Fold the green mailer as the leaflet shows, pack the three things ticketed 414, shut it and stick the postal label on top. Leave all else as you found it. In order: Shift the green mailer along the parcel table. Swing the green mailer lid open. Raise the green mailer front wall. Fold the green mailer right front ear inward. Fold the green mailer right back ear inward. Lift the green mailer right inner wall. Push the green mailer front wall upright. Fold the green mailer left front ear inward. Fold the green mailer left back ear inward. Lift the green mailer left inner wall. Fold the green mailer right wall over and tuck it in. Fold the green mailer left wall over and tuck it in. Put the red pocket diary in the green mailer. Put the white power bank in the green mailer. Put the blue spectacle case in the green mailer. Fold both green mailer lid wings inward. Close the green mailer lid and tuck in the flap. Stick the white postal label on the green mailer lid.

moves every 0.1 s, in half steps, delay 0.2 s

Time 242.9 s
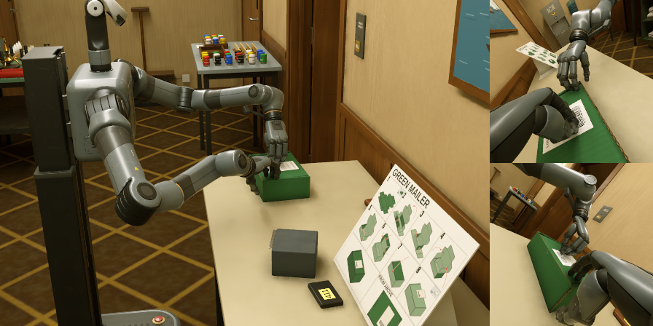C521 R512688685526589536551455574060t517509623i527585624m506586625r484585621e435656579 L522685720491600497474501596000t517456623i524446624m506451623r487449620e444648786

R503466499 L523458525500498500500t500497499i500503499m500499501
R504442493494498506500m500497500 L490440537497494497500t500500499i500500499m500497501r500496501
R500442481492496506500m500500499 L458448556496490494500t499514501i501488501m500488501r499487502
R501454473492496506500m500501499e522424474 L442462567494488492500t499530502i502475501m500471502r498477501
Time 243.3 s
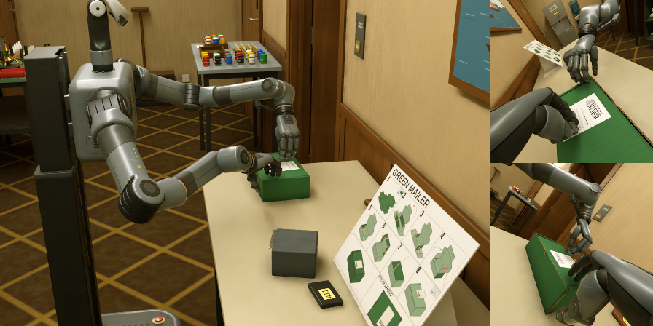C521 R513684685524590535552457574059t517509623i527585624m506584626r484585621e436654578 L530679725491599496472501596000t517456623i524445625m506450624r487449621e449644783

R504460470492496504500 L438468570494486492500t500531501i503473500m500469500r498476500
R508464469492496506500 L442472571494486492500t500522499
R508464471492494506500 L443474569494486494500r499489499
R506462470492494504500 L441472569494488494500r499493499
